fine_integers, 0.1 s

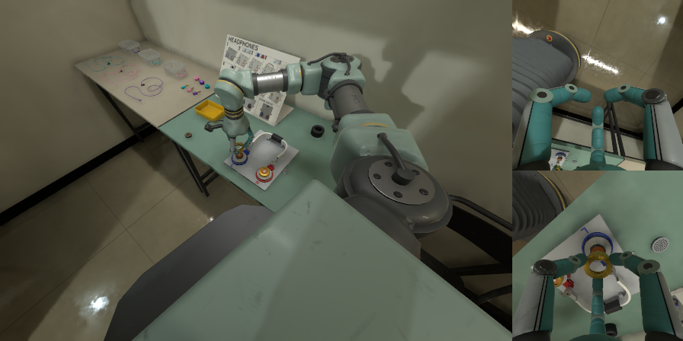R 465 -295 88, 0 0 -100, 58 -82 0, 37, tips 0 -26 146, 24 14 146, -22 13 146. L 314 370 200, 0 0 -100, 43 91 0, 22, tips 0 19 133, 17 -10 132, -17 -9 133. Base. Head -41 55. Camera 79 -47 583, 42 -37 -82, -66 -75 0
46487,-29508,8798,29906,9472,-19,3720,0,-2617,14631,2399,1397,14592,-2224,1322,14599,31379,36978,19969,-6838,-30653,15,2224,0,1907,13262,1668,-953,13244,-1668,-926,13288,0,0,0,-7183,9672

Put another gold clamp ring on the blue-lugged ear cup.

46510,-29390,6482,30019,9505,-6,2268,0,-1523,14229,1003,597,13996,-829,486,13989,31381,36984,19964,-6835,-30646,19,2236,0,1814,13266,1677,-958,13238,-1642,-912,13279,-6,2,1,-7163,9672
